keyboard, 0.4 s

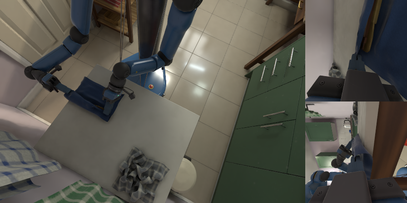R -385 720 269, 89 0 -46, -8 99 -15, 2. L -172 701 159, -35 62 -70, 28 79 55, 3. Base. Camera 1521, 8 95 30, 100 -8 0

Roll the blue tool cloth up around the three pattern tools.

R> z10 L> x3
